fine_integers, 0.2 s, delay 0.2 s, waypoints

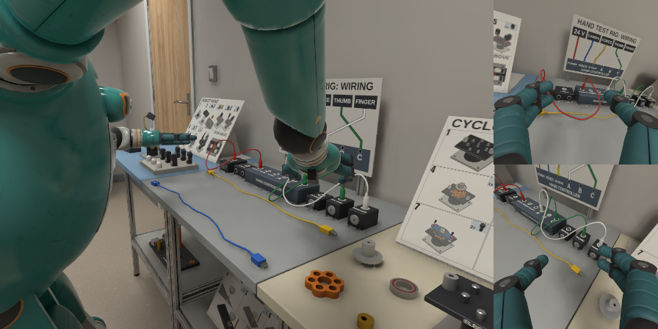R 491 -311 950, 73 46 -51, 61 -78 16, 75, tips 0 -51 146, 12 41 147, -12 41 147. L 425 214 957, 98 -20 -5, -18 -97 19, 76, tips 0 51 145, 12 -41 147, -12 -42 147. Base. Camera 26 -729 1126, 54 80 -25, 83 -56 1
49100,-31119,95006,-23988,-9463,-14418,7471,0,-5075,14557,1151,4140,14670,-1152,4072,14663,42483,21412,95674,21070,-78,19586,7613,0,5146,14547,1151,-4141,14665,-1152,-4214,14675,0,0,0

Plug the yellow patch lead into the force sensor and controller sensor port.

49145,-30932,94640,-23896,-11447,-13561,5623,0,-4175,14557,1152,2940,14670,-1151,2872,14663,42002,22253,95416,21982,-2030,17293,5763,0,4246,14547,1152,-2941,14665,-1151,-3014,14675,9,-22,-6
